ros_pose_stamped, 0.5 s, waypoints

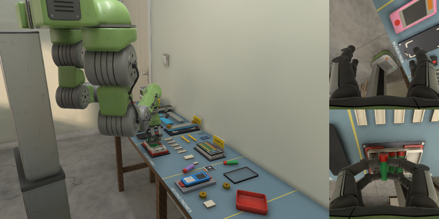R 428 164 42, 0 -1 -100, -19 -98 1, 12, tips 18 -15 131, 18 14 131, -18 14 131, -18 -15 131. L 385 517 129, 0 0 -100, 78 -63 0, 126, tips 18 74 147, 18 -74 147, -18 -74 147, -18 74 147. Base. Camera -164 -789 580, 54 78 -32, 82 -57 0
right_pose: {position: {x: 0.4280, y: 0.1638, z: 0.0420}, orientation: {x: 0.995, y: -0.096, z: 0.001, w: 0.003}}
right_gripper: {position: 0.0122}
right_thumb: {thumb_x: 0.0184, thumb_y: -0.0147, thumb_z: 0.1305}
right_index: {index_x: 0.0184, index_y: 0.0135, index_z: 0.1305}
right_middle: {middle_x: -0.0184, middle_y: 0.0137, middle_z: 0.1307}
right_ring: {ring_x: -0.0184, ring_y: -0.0146, ring_z: 0.1310}
left_pose: {position: {x: 0.3845, y: 0.5173, z: 0.1293}, orientation: {x: -0.901, y: -0.433, z: 0.001, w: 0.000}}
left_gripper: {position: 0.1261}
left_thumb: {thumb_x: 0.0184, thumb_y: 0.0740, thumb_z: 0.1466}
left_index: {index_x: 0.0184, index_y: -0.0741, index_z: 0.1465}
left_middle: {middle_x: -0.0184, middle_y: -0.0741, middle_z: 0.1465}
left_ring: {ring_x: -0.0184, ring_y: 0.0741, ring_z: 0.1465}
base: {forward: 0.0000, left: 0.0000, turn_left: 0.000}

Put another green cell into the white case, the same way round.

right_pose: {position: {x: 0.4274, y: 0.1650, z: 0.0381}, orientation: {x: 0.996, y: -0.088, z: -0.001, w: 0.002}}
right_gripper: {position: 0.0000}
right_thumb: {thumb_x: 0.0184, thumb_y: -0.0093, thumb_z: 0.1272}
right_index: {index_x: 0.0184, index_y: 0.0030, index_z: 0.1243}
right_middle: {middle_x: -0.0184, middle_y: 0.0037, middle_z: 0.1257}
right_ring: {ring_x: -0.0184, ring_y: -0.0023, ring_z: 0.1247}
left_pose: {position: {x: 0.3846, y: 0.5168, z: 0.1296}, orientation: {x: -0.901, y: -0.433, z: 0.001, w: 0.001}}
base: {forward: 0.0001, left: -0.0001, turn_left: 0.000}
